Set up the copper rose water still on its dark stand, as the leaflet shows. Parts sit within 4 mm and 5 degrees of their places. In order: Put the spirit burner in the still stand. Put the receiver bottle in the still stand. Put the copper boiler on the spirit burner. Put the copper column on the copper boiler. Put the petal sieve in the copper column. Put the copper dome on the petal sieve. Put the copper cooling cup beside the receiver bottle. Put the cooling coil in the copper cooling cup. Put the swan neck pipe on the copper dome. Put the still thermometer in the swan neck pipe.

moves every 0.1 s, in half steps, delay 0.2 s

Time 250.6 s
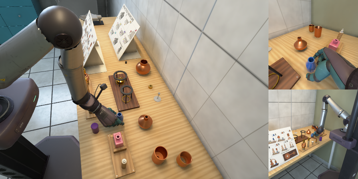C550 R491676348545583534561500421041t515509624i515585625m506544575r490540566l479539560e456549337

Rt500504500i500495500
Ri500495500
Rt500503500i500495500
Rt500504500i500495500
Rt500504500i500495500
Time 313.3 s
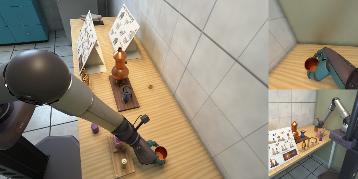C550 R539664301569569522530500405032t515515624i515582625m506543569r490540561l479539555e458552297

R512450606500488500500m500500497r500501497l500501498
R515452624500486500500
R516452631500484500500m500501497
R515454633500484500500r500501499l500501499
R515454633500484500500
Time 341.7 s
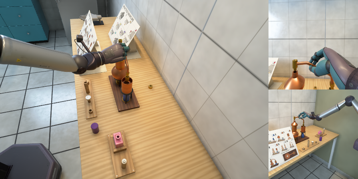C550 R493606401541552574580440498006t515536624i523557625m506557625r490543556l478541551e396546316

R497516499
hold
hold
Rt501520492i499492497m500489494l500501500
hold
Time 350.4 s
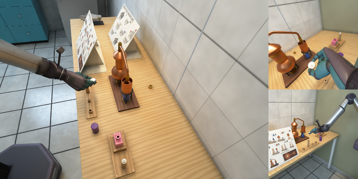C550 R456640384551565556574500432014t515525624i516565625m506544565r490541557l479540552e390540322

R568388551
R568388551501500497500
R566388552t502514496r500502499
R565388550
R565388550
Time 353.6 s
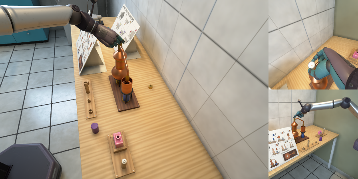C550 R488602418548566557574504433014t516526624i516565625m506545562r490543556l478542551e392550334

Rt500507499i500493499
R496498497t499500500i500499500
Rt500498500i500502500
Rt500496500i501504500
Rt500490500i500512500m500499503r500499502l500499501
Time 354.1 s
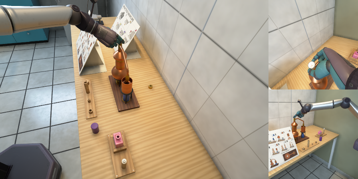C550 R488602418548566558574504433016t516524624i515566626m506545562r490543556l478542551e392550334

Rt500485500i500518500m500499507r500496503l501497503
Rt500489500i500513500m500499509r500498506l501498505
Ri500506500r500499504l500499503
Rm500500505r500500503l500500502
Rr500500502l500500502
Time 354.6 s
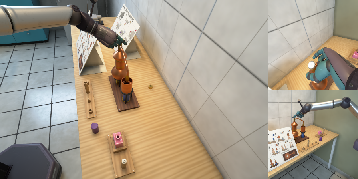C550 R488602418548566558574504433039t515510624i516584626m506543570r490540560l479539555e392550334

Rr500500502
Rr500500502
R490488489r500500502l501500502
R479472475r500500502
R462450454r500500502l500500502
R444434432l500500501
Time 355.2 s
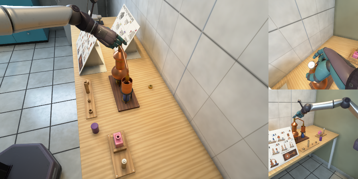C550 R488602418548566558574504433040t516509624i516584626m506543574r490540564l479539558e391550334

R431428418
R424428410
R428440417
R441452431
R458468452
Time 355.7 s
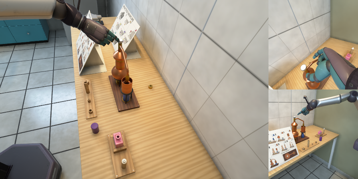C550 R478590406549565558574504433040t516509624i516584626m506543574r490540566l479539560e384533322

hold
hold
hold
hold
hold
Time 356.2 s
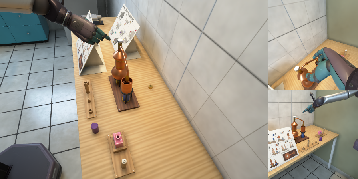C550 R470584397549566558574504433040t516509624i516584626m506543574r490540566l479539560e377524314

R496498497
hold
hold
hold
hold
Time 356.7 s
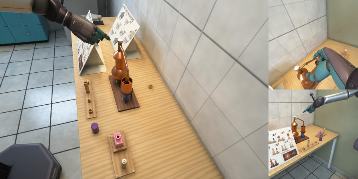C550 R470584396548566558574504433040t516509624i516584626m506543574r490540566l479539560e377524314

hold
hold
hold
hold
hold
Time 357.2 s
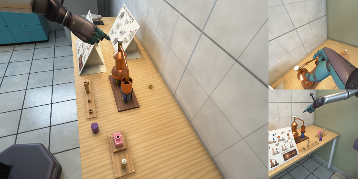C550 R470584396548566558574504433040t516509624i516584626m506543574r490540566l479539560e377524313

done
